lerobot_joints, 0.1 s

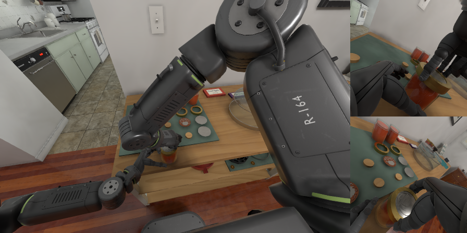R joints 129 -4 -125 117 108 -81 168, 375 -34 874, 0 0 -100, 40 -92 0, 67, tips 12 0 105, 20 80 105, 5 80 105, -9 36 47, -18 35 42. L joints 49 53 -98 136 144 44 -13, 372 -3 825, 12 -95 -29, -99 -13 1, 81, tips 12 10 103, 18 -89 104, 3 -89 105, -11 -90 102, -24 -88 85. Torso joints 609. Base. Head -11 45. Camera 133 -14 1282, 69 -14 -71, -19 -98 0
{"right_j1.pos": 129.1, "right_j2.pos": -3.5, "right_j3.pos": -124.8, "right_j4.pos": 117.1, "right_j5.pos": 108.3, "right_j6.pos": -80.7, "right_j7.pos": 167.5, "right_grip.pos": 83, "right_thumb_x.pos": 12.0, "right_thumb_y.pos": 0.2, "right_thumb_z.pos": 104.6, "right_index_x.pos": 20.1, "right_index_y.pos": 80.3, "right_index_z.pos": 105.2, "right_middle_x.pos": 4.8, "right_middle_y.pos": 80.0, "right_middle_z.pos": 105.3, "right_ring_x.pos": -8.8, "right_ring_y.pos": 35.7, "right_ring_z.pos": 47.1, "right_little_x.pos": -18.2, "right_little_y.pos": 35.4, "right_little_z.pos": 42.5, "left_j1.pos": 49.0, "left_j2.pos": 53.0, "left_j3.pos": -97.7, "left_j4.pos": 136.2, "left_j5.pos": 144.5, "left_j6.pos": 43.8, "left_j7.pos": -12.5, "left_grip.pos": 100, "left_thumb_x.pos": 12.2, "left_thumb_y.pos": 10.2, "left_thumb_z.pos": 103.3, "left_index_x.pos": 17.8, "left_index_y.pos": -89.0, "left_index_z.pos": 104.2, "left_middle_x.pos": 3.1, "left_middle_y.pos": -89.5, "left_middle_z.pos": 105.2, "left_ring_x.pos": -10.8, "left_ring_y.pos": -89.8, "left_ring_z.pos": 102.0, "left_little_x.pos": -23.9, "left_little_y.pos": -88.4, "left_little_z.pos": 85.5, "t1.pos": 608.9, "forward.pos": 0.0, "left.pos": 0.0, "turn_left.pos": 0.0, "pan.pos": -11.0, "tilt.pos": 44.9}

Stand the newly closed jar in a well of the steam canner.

{"right_j1.pos": 132.9, "right_j2.pos": -0.3, "right_j3.pos": -123.8, "right_j4.pos": 125.0, "right_j5.pos": 97.5, "right_j6.pos": -76.3, "right_j7.pos": 156.9, "right_grip.pos": 65, "right_thumb_x.pos": 14.4, "right_thumb_y.pos": 37.8, "right_thumb_z.pos": 99.7, "right_index_x.pos": 18.5, "right_index_y.pos": 60.3, "right_index_z.pos": 105.2, "right_middle_x.pos": 4.3, "right_middle_y.pos": 62.7, "right_middle_z.pos": 103.5, "right_ring_x.pos": -8.5, "right_ring_y.pos": 35.4, "right_ring_z.pos": 47.3, "right_little_x.pos": -17.8, "right_little_y.pos": 34.9, "right_little_z.pos": 43.2, "left_j1.pos": 50.4, "left_j2.pos": 57.4, "left_j3.pos": -97.3, "left_j4.pos": 139.3, "left_j5.pos": 145.5, "left_j6.pos": 42.1, "left_j7.pos": -12.3, "left_grip.pos": 100, "left_thumb_x.pos": 11.7, "left_thumb_y.pos": 9.9, "left_thumb_z.pos": 103.5, "left_index_x.pos": 17.8, "left_index_y.pos": -89.7, "left_index_z.pos": 104.1, "left_middle_x.pos": 3.1, "left_middle_y.pos": -89.3, "left_middle_z.pos": 106.0, "left_ring_x.pos": -10.4, "left_ring_y.pos": -89.1, "left_ring_z.pos": 102.3, "left_little_x.pos": -23.5, "left_little_y.pos": -88.4, "left_little_z.pos": 85.6, "t1.pos": 609.7, "forward.pos": 0.0, "left.pos": 0.1, "turn_left.pos": 0.0, "pan.pos": -11.0, "tilt.pos": 44.9}
